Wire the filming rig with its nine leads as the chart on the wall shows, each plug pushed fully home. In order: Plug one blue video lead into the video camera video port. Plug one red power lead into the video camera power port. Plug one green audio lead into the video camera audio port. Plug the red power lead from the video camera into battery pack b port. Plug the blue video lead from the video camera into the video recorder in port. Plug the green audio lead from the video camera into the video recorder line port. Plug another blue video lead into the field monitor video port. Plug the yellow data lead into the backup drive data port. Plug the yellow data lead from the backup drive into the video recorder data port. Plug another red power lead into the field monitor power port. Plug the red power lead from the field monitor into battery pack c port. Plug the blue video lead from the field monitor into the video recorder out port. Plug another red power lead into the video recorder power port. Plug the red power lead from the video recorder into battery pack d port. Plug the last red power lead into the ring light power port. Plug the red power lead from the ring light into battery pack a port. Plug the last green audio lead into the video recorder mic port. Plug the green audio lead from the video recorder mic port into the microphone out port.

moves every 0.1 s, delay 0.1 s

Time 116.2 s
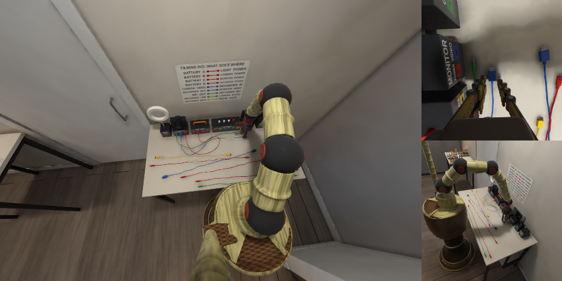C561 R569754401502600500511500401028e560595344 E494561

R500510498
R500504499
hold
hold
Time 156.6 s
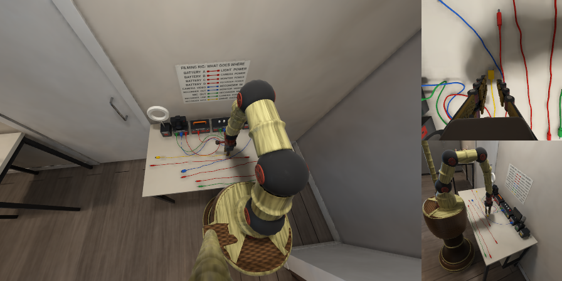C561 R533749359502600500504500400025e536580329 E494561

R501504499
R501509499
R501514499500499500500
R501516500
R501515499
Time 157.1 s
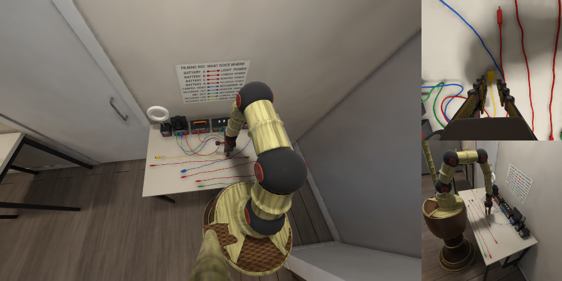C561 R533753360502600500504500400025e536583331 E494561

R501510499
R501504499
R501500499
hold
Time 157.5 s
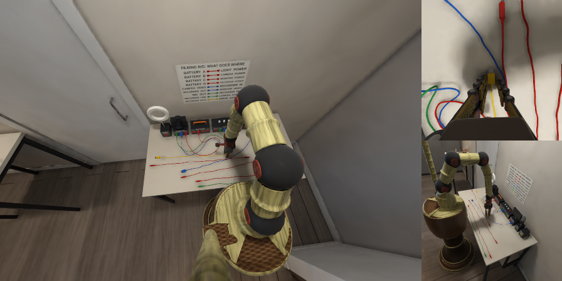C561 R533758359502600500505500400025e536587332 E494561

R501499499500500500475
hold
hold
hold
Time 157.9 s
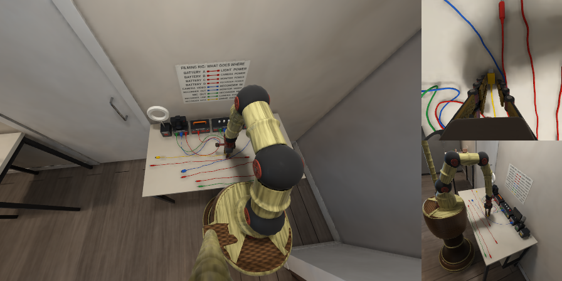C561 R533758359502600500504500400023e536587333 E494561

hold
hold
hold
hold
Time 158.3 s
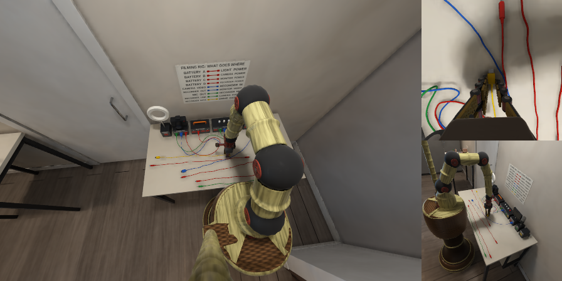C561 R533758359502600500504500400017e536588333 E494561

hold
hold
R501491499
R503483500
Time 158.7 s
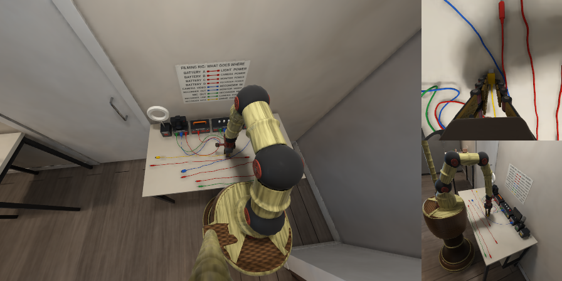C561 R533758359502600500505500400017e536588332 E494561

R511472502500497500500
R523468503500493500500
R542474506500487500500
R557486508499482500500
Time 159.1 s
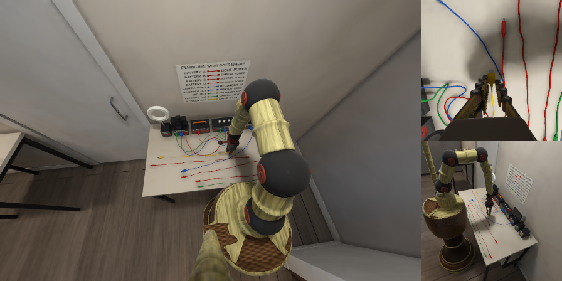C561 R540747361502600501512501401017e540579329 E494561

R564493509499480500500
R565494510500480499500
R564494510500479498500
R563493511500479498500
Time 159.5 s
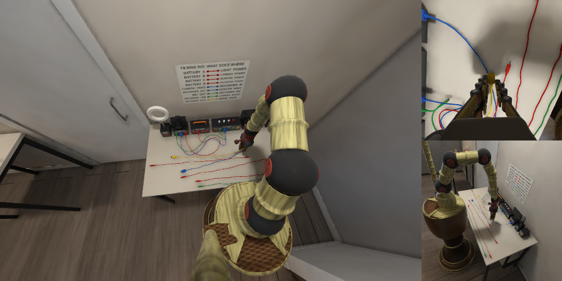C561 R565744365501600501539501408017e557576328 E494561

R563494513500479499500
R563495516500479499500
R562496518500479498500
R561496520500480498500
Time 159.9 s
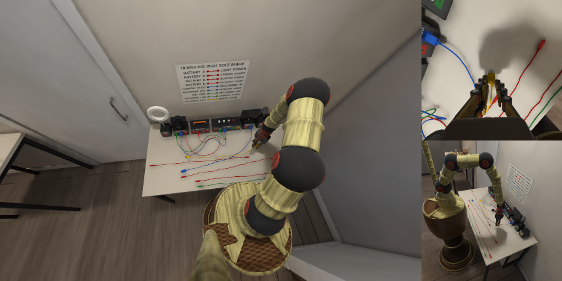C561 R591742371500600501565501424017e573577328 E494561

R560497522501480499500
R559497524501479499500
R558498525501479498500
R557498527500479498500
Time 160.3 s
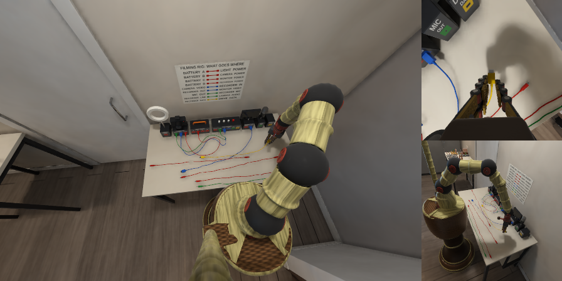C561 R616741381500600502585501447017e587583328 E494561

R557498528500480499500
R555498529501480499500
R546498529501478499500
R532499530501477499500
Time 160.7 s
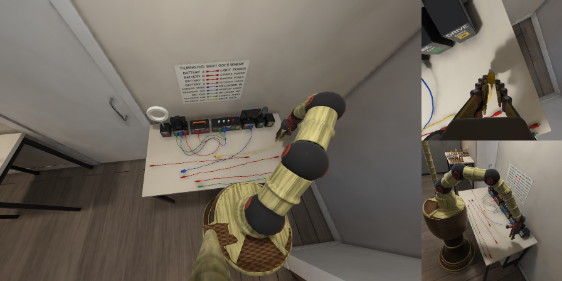C561 R639741393500600502597501475017e598594331 E494561

R501499530501477499500
R472502528501479499500
R463508526501486498500
R470515523501492499500
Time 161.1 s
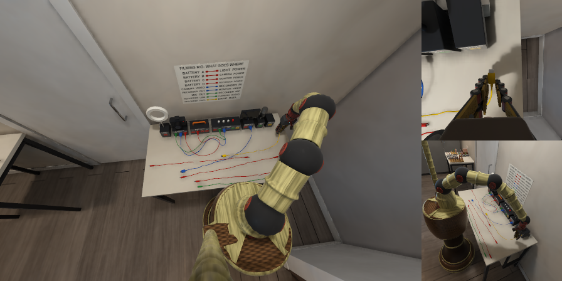C561 R637743405500600502600500507017e598602336 E494561

R482516519
R490513515
R496505510
R497500505
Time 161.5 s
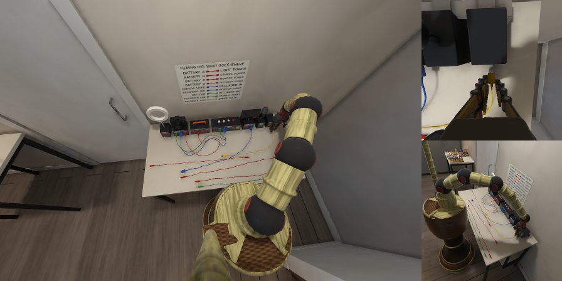C561 R631750413500600502599500511017e595609341 E494561

R498496502
hold
hold
hold
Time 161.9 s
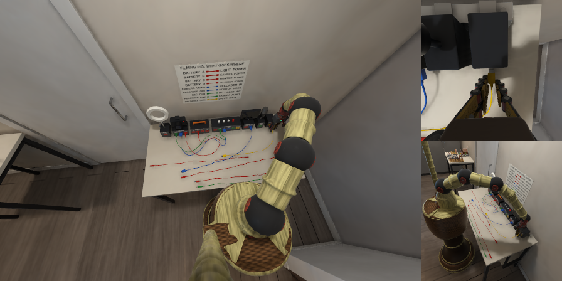C561 R631749414500600503599500511017e594610342 E494561

hold
R499498499
R498498499
R497497499
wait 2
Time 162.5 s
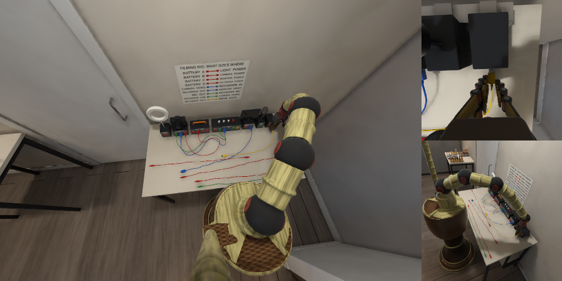C561 R630749414500600503599500511017e594610342 E494561

hold
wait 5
R499498500
R499498502500499500500
R499498504
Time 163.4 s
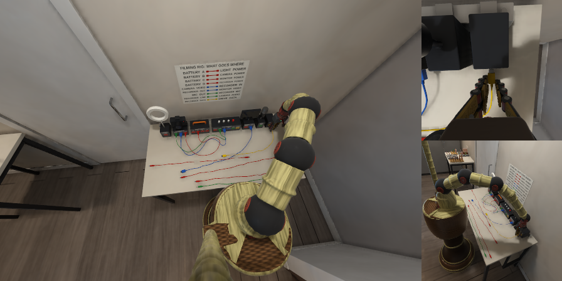C561 R630749415500600503599500511017e594610342 E494561

R499498505
R498498505
R498497506
R498496507
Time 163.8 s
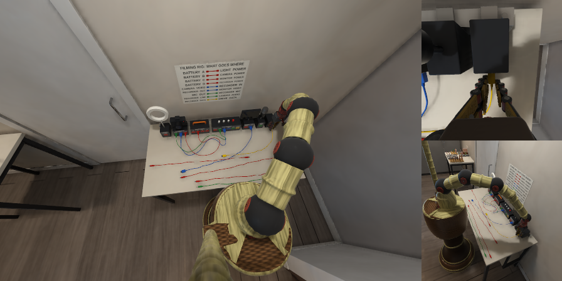C561 R630749417499600502599500512017e594612343 E494561

R498496507
R499496508
R499496507
R499496507
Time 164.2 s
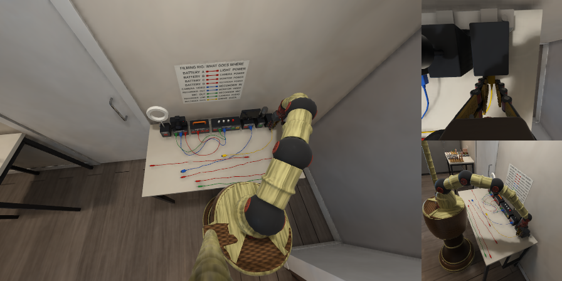C561 R630749419499600501599500512017e593613345 E494561

R498496508
hold
hold
R499497500502500500510
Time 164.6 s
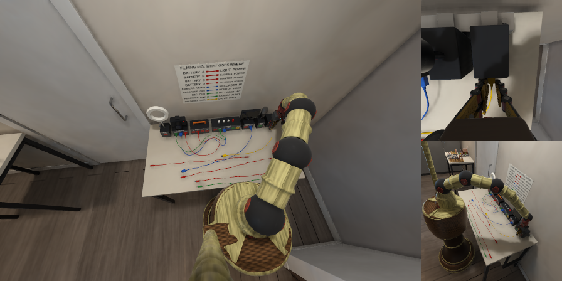C561 R630749420500600501599500512017e593614345 E494561

R499498497502500500508
R499499495
R499498495
hold
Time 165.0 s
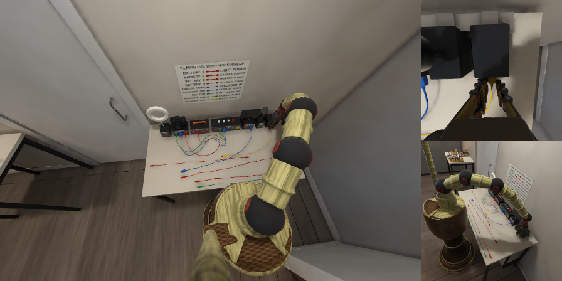C561 R630750418500600503599500512022e593613344 E494561

R500497498
hold
hold
hold
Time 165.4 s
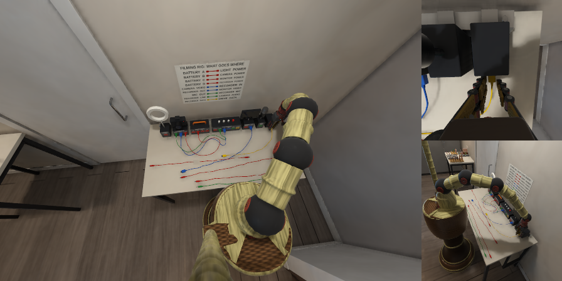C561 R630749418500600503599500512025e594612343 E494561

hold
R499492494
R497486489500498500500
R485481480500492500500
R469481473500486500500
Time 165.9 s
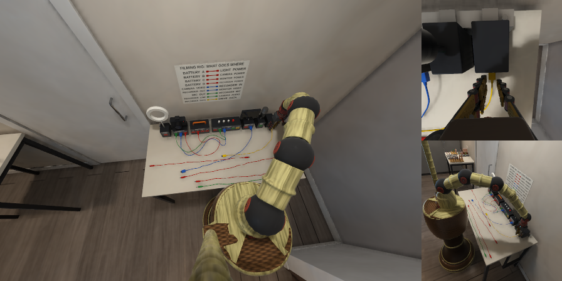C561 R629747416500600503599500513025e593609342 E494561

R454485469500480500500
R446490468500476500500
R443495467499474500500
R444496468499474500500
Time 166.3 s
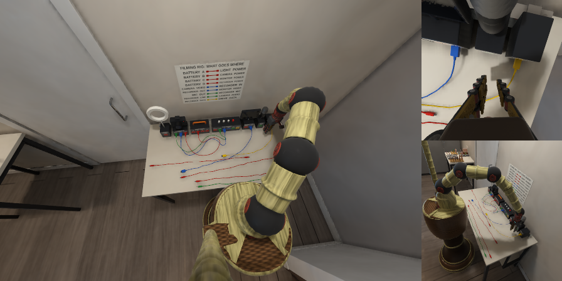C561 R613742404499600504592499539025e585593338 E494561

R444498468499474500500
R444498467499474501500
R444498467499474501500
R444498467499474500500
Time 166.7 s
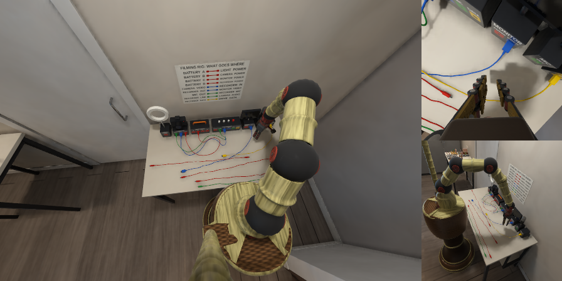C561 R590741391499600502571499570025e573584334 E494561

R443499467499474500500
R443499468499475501500
R445499469499475501500
R447498469500475501500
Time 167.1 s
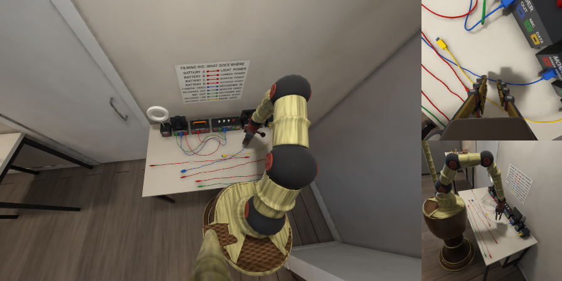C561 R567741378499600501540499592025e560577331 E494561

R449499469500476501500
R451499471500478501500
R455504474499482501500
R461509477499486501500
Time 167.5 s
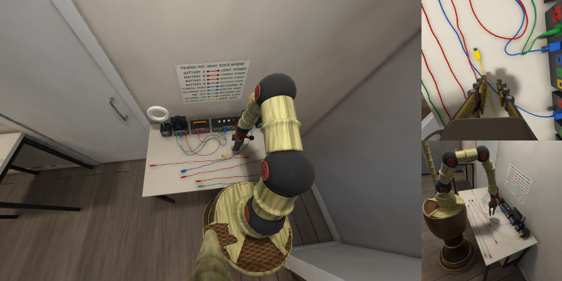C561 R545741365499600501506499600025e547574328 E494561

R471514482499492501500
R481516488500497501500
R491512495
R498507498
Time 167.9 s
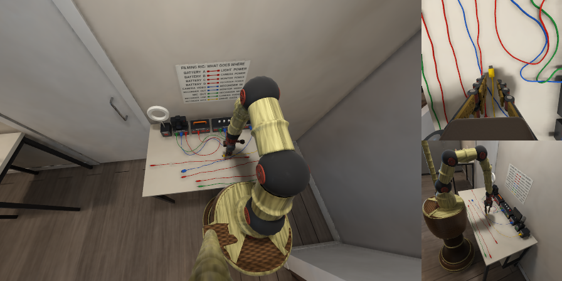C561 R532747358499600500492500600025e538577329 E494561

R501501500
hold
hold
hold
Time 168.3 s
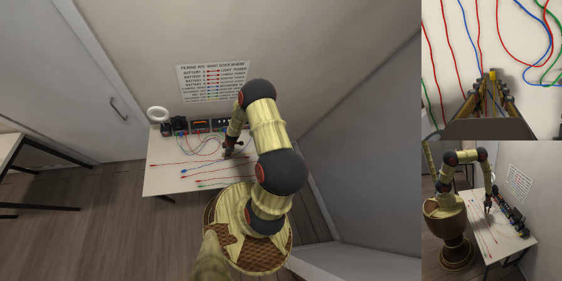C561 R531749357498600500492500600025e537579329 E494561

hold
hold
R502499500
hold
hold
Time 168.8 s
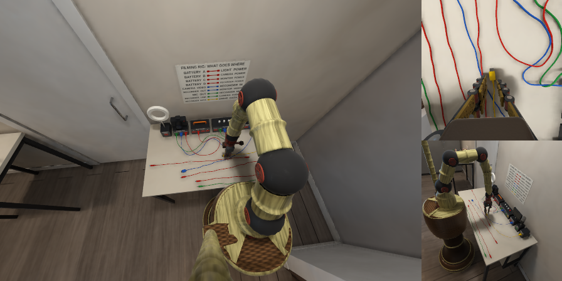C561 R531749357498600500493500600025e537579329 E494561

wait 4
R502503500500498500500
R503508501500496500500
R503513501500495500500
R502516500500495500500
